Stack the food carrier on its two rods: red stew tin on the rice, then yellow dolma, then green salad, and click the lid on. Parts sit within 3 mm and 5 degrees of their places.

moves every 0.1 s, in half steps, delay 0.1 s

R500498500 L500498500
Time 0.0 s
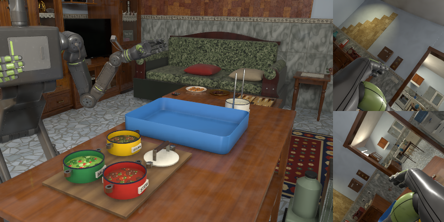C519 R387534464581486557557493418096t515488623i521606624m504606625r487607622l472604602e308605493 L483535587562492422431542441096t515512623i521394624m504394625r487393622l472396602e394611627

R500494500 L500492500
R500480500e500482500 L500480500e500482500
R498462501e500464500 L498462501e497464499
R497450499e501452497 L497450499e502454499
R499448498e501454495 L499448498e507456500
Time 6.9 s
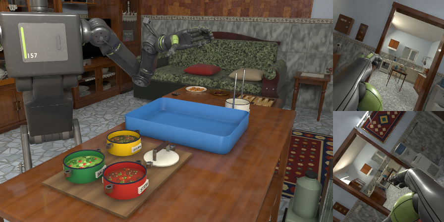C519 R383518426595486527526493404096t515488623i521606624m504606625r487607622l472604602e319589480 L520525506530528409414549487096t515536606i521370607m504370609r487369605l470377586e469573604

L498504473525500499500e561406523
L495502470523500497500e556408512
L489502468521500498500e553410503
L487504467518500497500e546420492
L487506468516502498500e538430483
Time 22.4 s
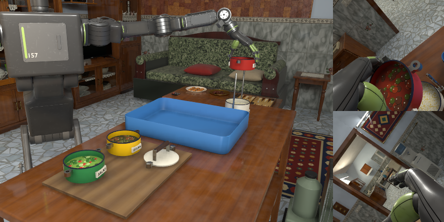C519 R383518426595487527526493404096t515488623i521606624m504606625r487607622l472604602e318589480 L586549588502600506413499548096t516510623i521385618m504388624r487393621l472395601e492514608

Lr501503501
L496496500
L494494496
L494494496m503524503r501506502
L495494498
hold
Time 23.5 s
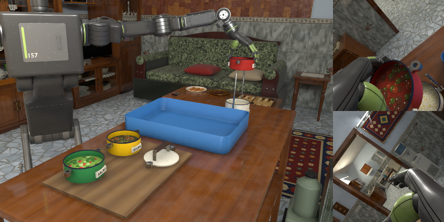C519 R383518426595487527526493404096t515488623i521606624m504606625r487607622l472604602e318589480 L586550588502600507413498549096t516511623i521385618m504388624r488393622l472395601e491514609

L493530498504502499500
L496528500
L496522500
L496516500
L497512499
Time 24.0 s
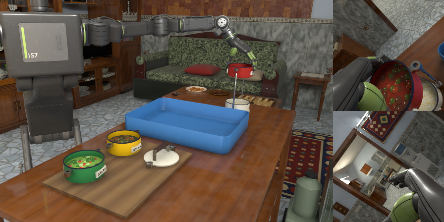C519 R383518426595487527526493404096t515488623i521606624m504606625r487607622l472604602e318589480 L585558588503599510414498550096t516511623i522385618m504388624r488393622l472395601e490514611

L497510499
L497510499
L496506500
L496500500i497524507
hold
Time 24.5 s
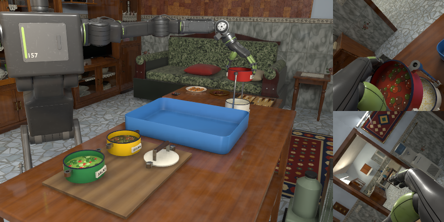C519 R384518426595487527526493404096t515488623i521606624m504606625r487607622l472604602e318589480 L585563588503600509413498550096t516511623i521385618m505388624r487393622l472395601e490514611

hold
L496518500
L496544500
L496560501
L496566501
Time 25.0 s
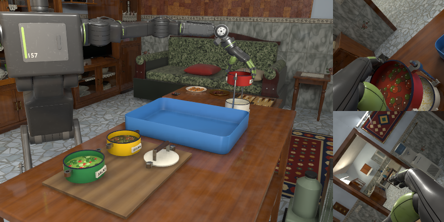C519 R383518426595486527526493404096t515488623i521606624m504606625r487607622l472604602e318589480 L585569588503600509414498550096t516511623i521385618m504388624r487393622l472395601e490515611

L496570501
L496566501
L496550501
L496534501
L496524501
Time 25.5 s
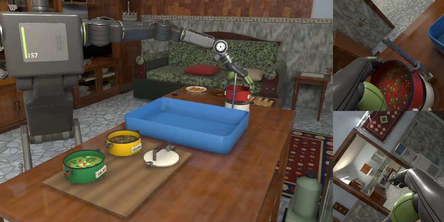C519 R384518426595487527526493404096t515488623i521606624m504606625r487607622l472604602e318589480 L585587588503600509414498550096t516511623i521385618m505388624r487393622l472395601e491518609

L496516500t496474502i497525507m502523502r502503501
L496506500
hold
L498496501
hold
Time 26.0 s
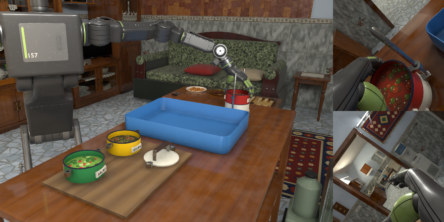C519 R383518426595487527526493404096t515488623i521606624m504606625r487607622l472604602e318589480 L584591588503600509414498550096t515511623i521385618m504388624r488393622l472395601e492519608

hold
Lt497481503i498519506m501517503r501503500
Lt499493501i499506502m501506501r500501500
Lt500501500i500499499m500499499r500499499l500499499
L496492500t500502500i500497498m500497498r500496498l500497498
L496476500t500504499i500495497m500495497r500495497l500494496
L496458500t500513494i499488490m500486489r500486491l499486489
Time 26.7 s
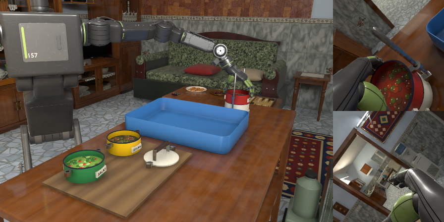C519 R384518426595487527526493404096t515488623i521606624m504606625r487607622l472604602e319589480 L584590588503600509414498550096t515515622i522382616m504385623r488390620l472393600e492519608

L495442498t500516489i499488490m500491491r500488492l500491493
L493434492t503512492i500493494m500497495l500495495
L483436479t501503496i500501501m500503500r500498498
L470442462t499499500i500506506e482490524
L459456439t498498501i500508507m500501501e481488523
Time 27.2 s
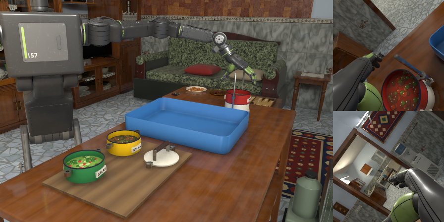C519 R383518426595486527526493404096t515488623i521606624m504606625r487607622l472604602e319589480 L582575585503600509413498550096t517529613i521372609m504378615r487378612l472383592e489515612

L450472419t498499501
L449486404
L451494399
L453500398
L455504397
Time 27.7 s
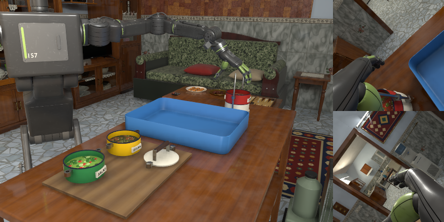C519 R383518426595486527526493404096t515488623i521606624m504606625r487607622l472604602e319589480 L570570563504599510413498550096t515528614i521379615m504378616r487378612l472382591e486511615

L453506398499502503500
L452504401
L448504400496500501500
L444508402496500500500
L440508408496502500500
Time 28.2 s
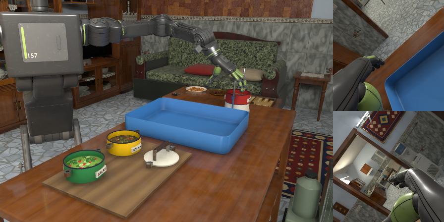C519 R383518426595486527526493404096t515488623i521606624m504606625r487607622l472604602e319589480 L557572536503600509414498550096t515528614i521379615m504378616r487378612l472382591e492513608

L435508412496502500500
L431508418496502500500
L424508423493502498500
L416508430493502498500
L410510435493502498500
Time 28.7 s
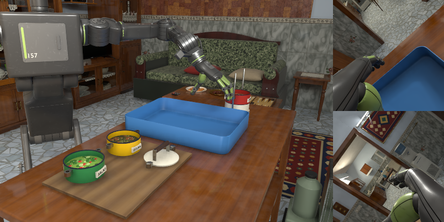C519 R383518426595487527526493404096t515488623i521606624m504606625r487607622l472604602e319589480 L539575513505600504414502552096t515528614i521379615m504378616r487378612l472382591e497517599

L404510443493502498500
L403508450494502500500
L399508456494502500500
L396510460493502498500
L394510465493502498500e514522454
